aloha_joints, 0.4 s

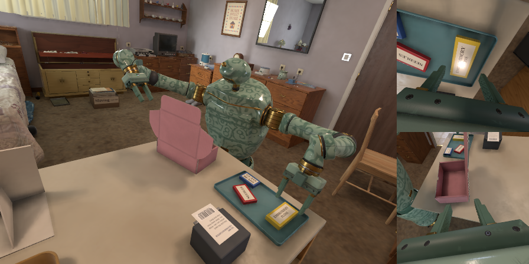R joints 129 53 -77 77 -82 113 -100, 603 -237 235, -2 72 -69, 99 12 10, 50. L joints 126 77 -89 96 -119 105 -29, 587 457 76, 27 -8 -96, 26 96 -1, 74. Torso joints 92. Base. Camera 1215 465 550, -75 -49 -45, -59 80 13
[2.197, 1.348, -1.548, 1.678, -2.086, 1.828, -0.505, 0.68, 2.245, 0.921, -1.343, 1.340, -1.437, 1.973, -1.739, 0.45, 0.092, 0.000, 0.000, 0.000]

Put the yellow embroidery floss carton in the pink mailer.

[2.197, 1.348, -1.549, 1.679, -2.086, 1.827, -0.506, 0.68, 2.188, 0.933, -1.292, 1.308, -1.350, 1.895, -1.571, 0.45, 0.092, 0.000, 0.000, 0.000]
